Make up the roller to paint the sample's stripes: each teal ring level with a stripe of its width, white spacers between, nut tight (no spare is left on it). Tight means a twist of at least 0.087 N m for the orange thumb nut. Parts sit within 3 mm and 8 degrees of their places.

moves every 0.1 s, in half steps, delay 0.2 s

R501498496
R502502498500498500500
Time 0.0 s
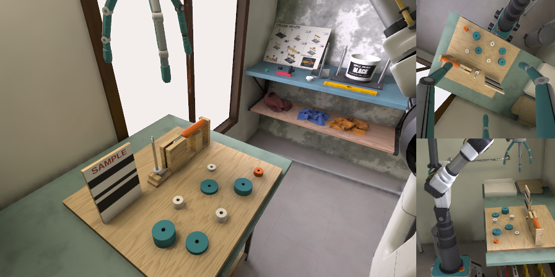C535 R477531360500600500438500422175t500404700i583548700m417548700e564474383

R505516505500490498500
R511544518500478498500
R520578534501460496500
R534614547501442494500
R547644552501424494500e527600597
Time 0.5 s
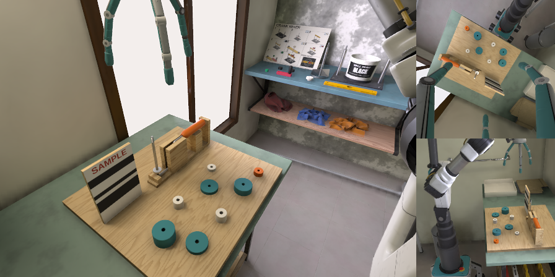C535 R478534361501600500441500419175t500404700i583548700m417548700e565475385

R562666550501412494500e533624606
R575678543499402496500e549636607
R586680530498396498500e561642599
R595672516496396501500e571640587
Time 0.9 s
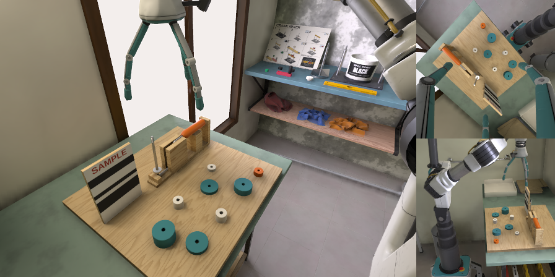C535 R484555369504600501475502403175t500404700i583548700m417548700e568489399

R596654500495400503500e578636574
R592630489495410503500e575618557
R581604482497424504500e568598541
R564576482497440504500e560576529
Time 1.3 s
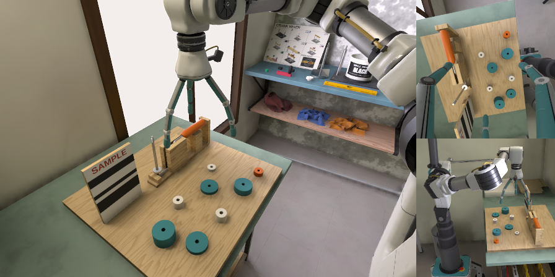C535 R498583373503600501531500405175t500404700i583548700m417548700e578511413

R546550484497460504500
hold
R511510494
R503502496500496500500
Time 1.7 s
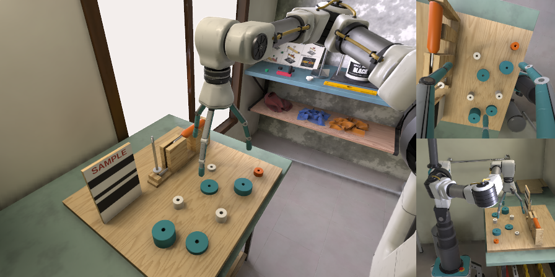C535 R510597371500600500563500422175t500404700i583548700m417548700e587524419

R501500496
hold
hold
hold
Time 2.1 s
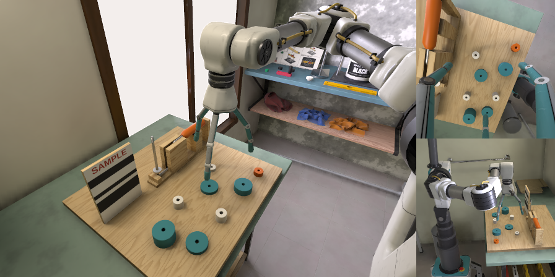C535 R511599371500600500566500425175t500404700i583548700m417548700e589525419

hold
R501496496
R501496494
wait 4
B493504500
B480512500
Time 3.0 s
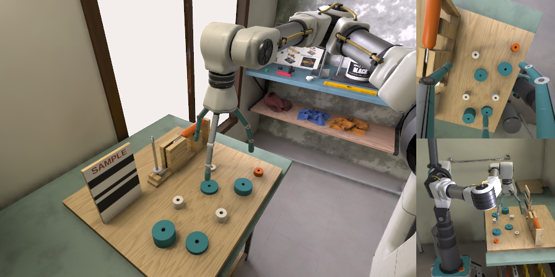C535 R511599370500600500566500425175t500404700i583548700m417548700e588525419

B467520500
B460525500
B460525500
B467519500
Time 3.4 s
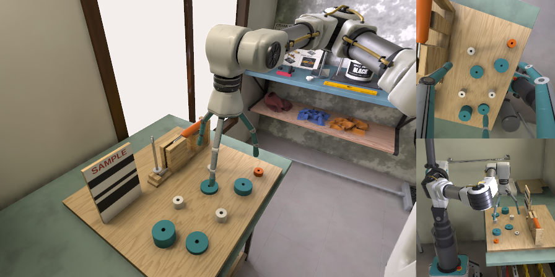C535 R515599363500600499566500425175t500404700i583548700m417548700e591525411

B481510500
hold
hold
R503500507
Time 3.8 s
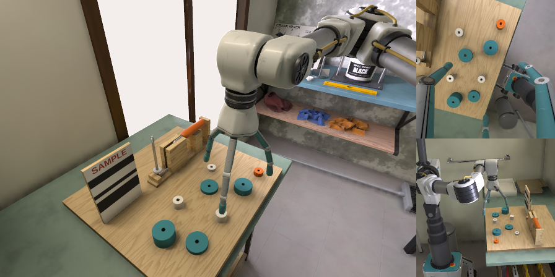C535 R519598345500600501567500425175t500404700i583548700m417548700e597525396

hold
hold
hold
hold
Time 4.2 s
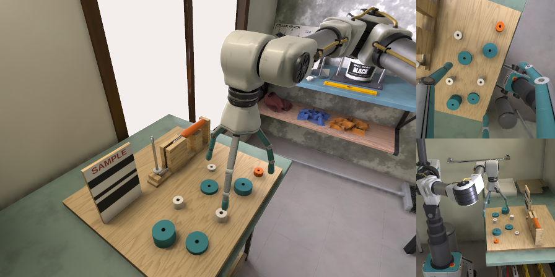C535 R520599349500600499566500425175t500404700i583548700m417548700e598526397

hold
hold
hold
R487502492t500503500i498499500m502499500
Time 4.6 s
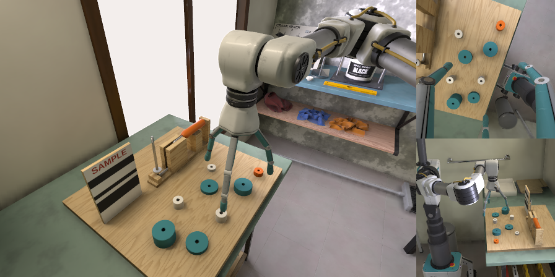C535 R519599348500600500566500425175t500404700i583548700m417548700e597525396

R469508482t500508500i493496500m507496500
R439516468t500512500i490494500m510494500
R412524457t500511500i490495500m510495500
R391530449t500511500i490495500m509495500
R382534443t500511500i491495500m509495500e383514462
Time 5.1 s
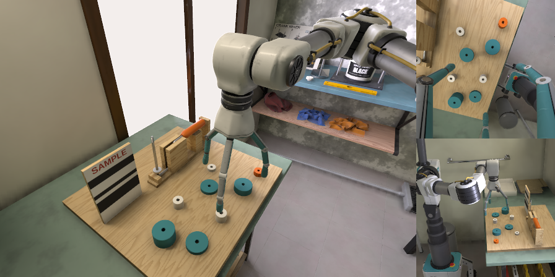C535 R516600346500600500566500425162t500413700i576544700m424544700e592526395

R379536441t500511500i491494500m509494500e381516453
R379538441t500511500i491494500m509494500e386518448
R382546443t500511500i490494500m509494500
R392550447t500511500i490495500m510495500
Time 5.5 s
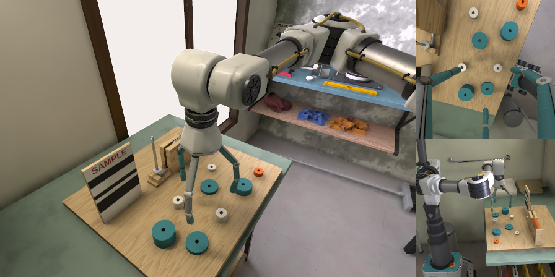C535 R498605338501600500566499425133t500428700i563537700m436537700e573528389

R416548458t500511500i490495500m510495500
R444542471t500511500i490494500m510495500
R472528485t500505500i494496500m506497500
R489514492t500519498i476486497m524486497
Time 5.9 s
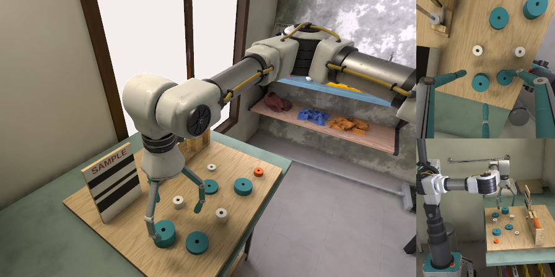C535 R480613330501600500566499425104t500443700i551530700m449530700e556532380

Rt500501500i499499500m502498500
hold
Rm490506501
Ri503502500
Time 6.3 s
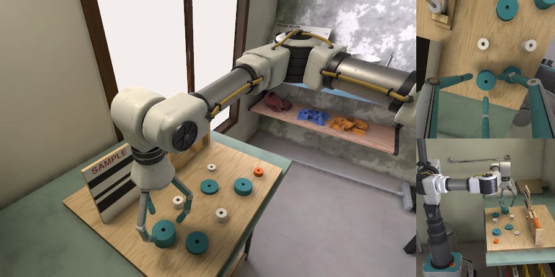C535 R476617328500600500566500425066t500458699i533519699m467519699e553535378

R500504498t500503500i497498500m503499500
R500530498t500509500i492495500m508495500
R500556498t500512500i490494500m510494500
R501560496t500512500i489494500m510494500e494530497
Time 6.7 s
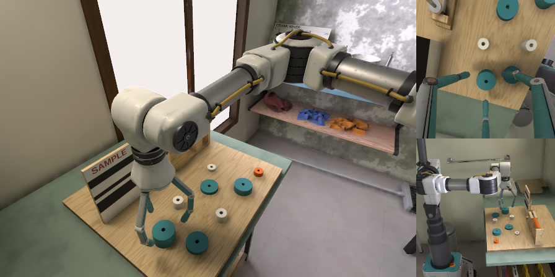C535 R476617328500600500566500425086t500450700i543525700m457525700e553535378

R501544496t500502499i497499499m503499499
R501522496t500507498i492495498m508495498
Rt500505500i496498500m504498500
Rt500503500i497498500m503498500
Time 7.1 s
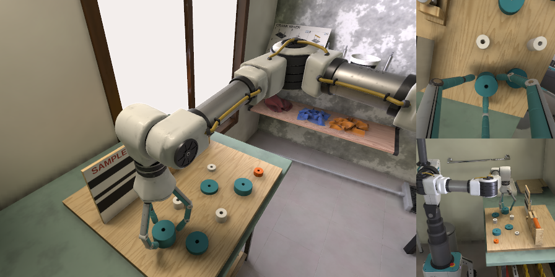C535 R476625328500600500566500425060t500464700i531518700m469518699e552539378

Rt500504500i493496499m507496499
Rt500508498i487493497m513493497
Rm512494497
R500496498
R500482500500502500500
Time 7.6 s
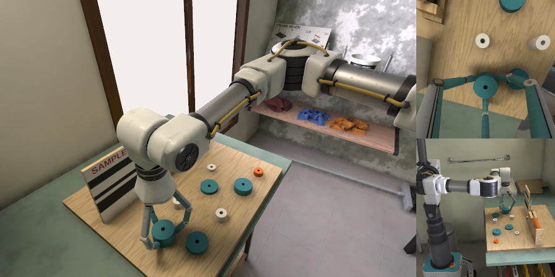C535 R476626328500600500566500425052t500468699i528515699m472516699e552539378

R497464506
R493434525
R488410544500504500500
R484394566
R481392582500504500500e521446510
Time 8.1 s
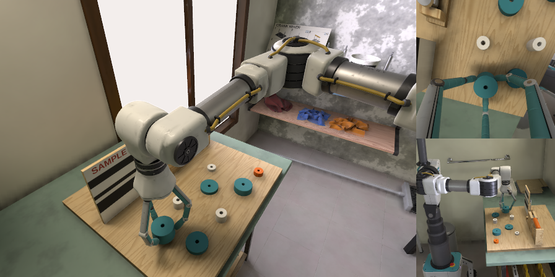C535 R476622329500600500566500425051t500468699i528515699m472516699e553537378

R479394592
R478396598502504500500
R477398600
R477400600
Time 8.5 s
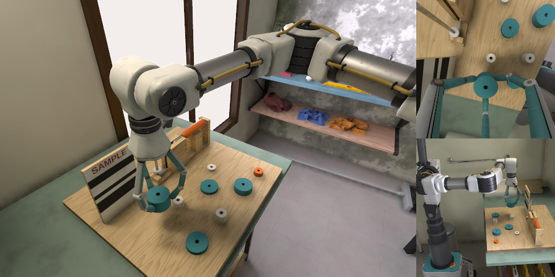C535 R473606341500600499564500423051t500468699i528515699m472516699e557529380

R477404600500504500500
R478410596
R481428580e492472488
R487450559502502500500e492480490
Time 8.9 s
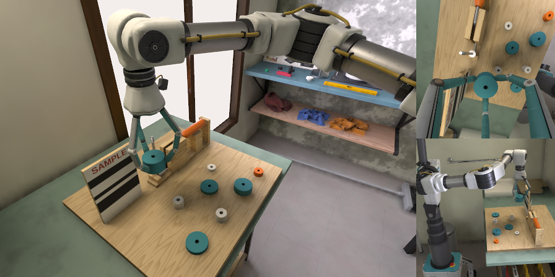C535 R469590358500600500563500422051t500468699i528515699m472516699e559523381

R494472533e493486493
hold
R499492506
hold
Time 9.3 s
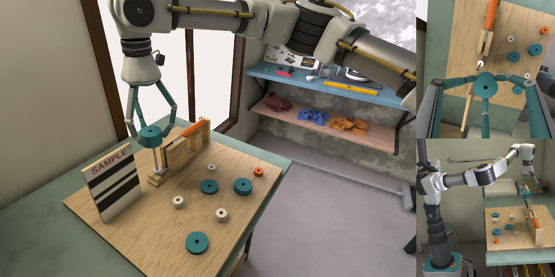C535 R467581369500600499562500421051t500468699i528515699m472516699e558519379

hold
hold
R495496515
R492496533
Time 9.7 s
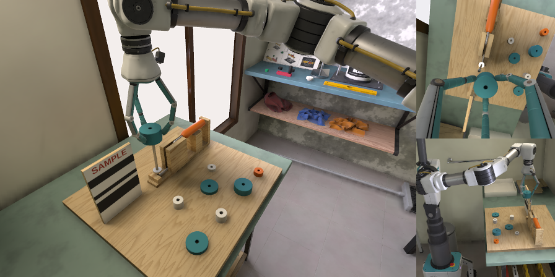C535 R466581370500600500562500421051t500468699i528515699m472516699e558519379

R490498543
R491504539
R495508526
R498514512
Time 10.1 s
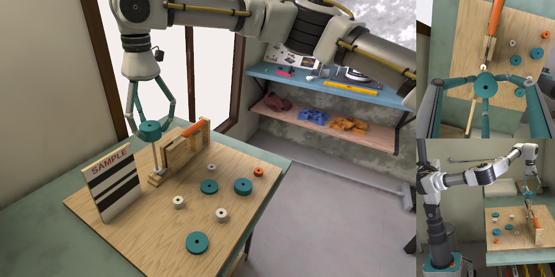C535 R465580373500600500562500421051t500468699i528515699m472516699e557519379

R500518502i488495497
R500522500
R500538498
R501556496
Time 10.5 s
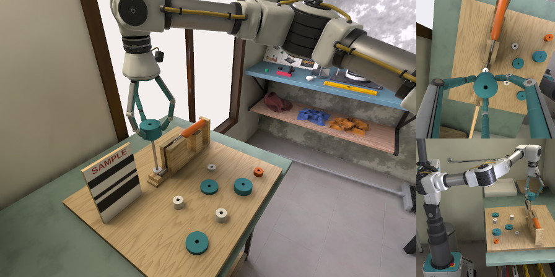C535 R465583378500600500562500421051t500469699i528515699m472516699e557521379

R501584496e500538508
R501604496
R500614498
R501616496
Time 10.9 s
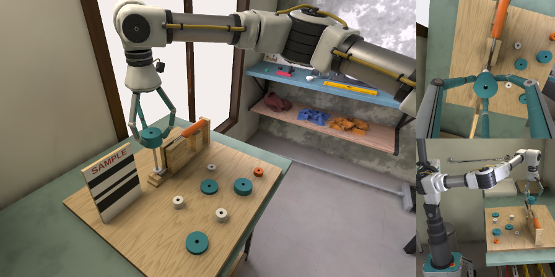C535 R464591378500600500562500421051t500469699i528516699m472516699e557525380

R500596498
R501572496
R501542496
hold
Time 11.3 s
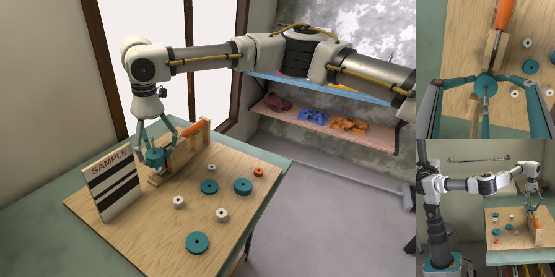C535 R464609378500600500562500421051t500469699i528516699m472516699e557534381

hold
hold
hold
R500498498500498500500t500503500i494497499m506497499
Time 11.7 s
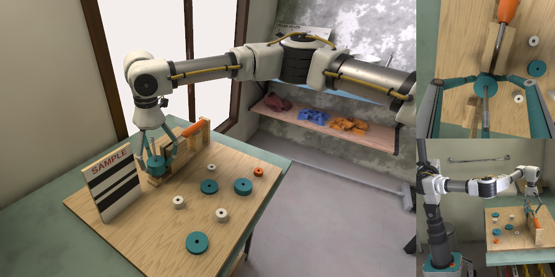C535 R464615378500600500562500421051t500469699i528516699m472516699e557537381

R500498498500496500500t500500501i500500501m500500501
R500498498500494500500t500499500i501501500m499500500
R501496496500494500500t500499500i501501500m499501500
R501484496500500500500t500498499i502501499m499501499e496490499
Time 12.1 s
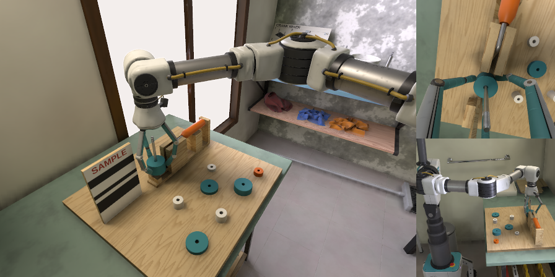C535 R464615378500600500562500422052t500468699i528516699m471516699e557537381

R501462496500506500500t500497500i502501500m498501500e498476498
R500428498500510500500t500496500i503502500m497502500
R501396496i503502500
R501374496500506500500t500498500m498502500
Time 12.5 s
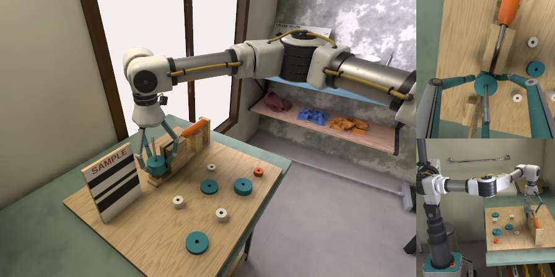C535 R464612378500600500562500422058t500465699i531517699m469517699e557535381

R507366497i501501500
R528376505500504498500t500499501e518440501
R554398514500504498500
R585446524500504500500
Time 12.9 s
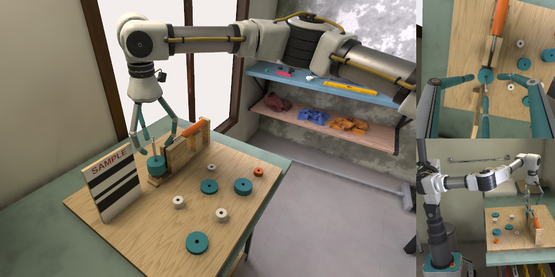C535 R465593378499600500560500420063t500462699i533519699m467519699e557527380

R606496530500504500500
R616538534500504500500
R618560532e614530554
R613574529500504498500
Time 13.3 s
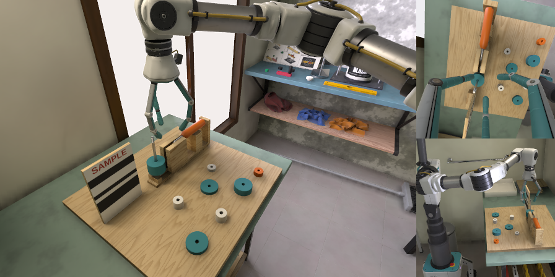C535 R475584381499600500558500419064t500462700i533519699m467519699e568521386

R607582526
R597596524500504498500
R583608522498504500500
R566616516500504500500e564554518
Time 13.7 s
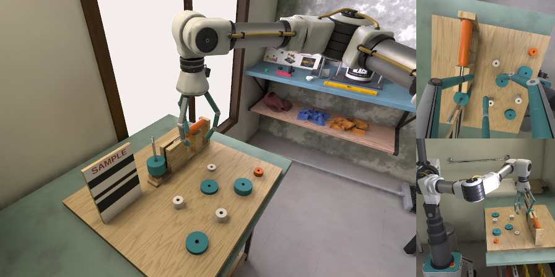C535 R495597388500600500556500417064t500462700i533519699m467519699e586527394

R549616511500504500500e543552512
R530598504e523542506
R514574501500502500500
R506542499500502500500
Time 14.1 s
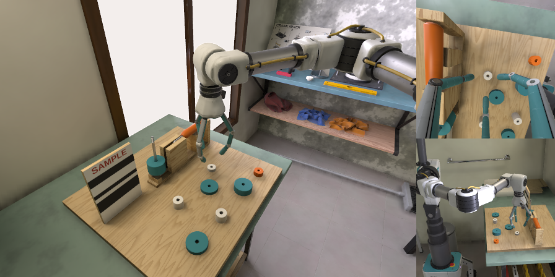C535 R506616391500600500554500416064t500462700i533519699m467519699e597535397

R505522497
R500506498
hold
hold
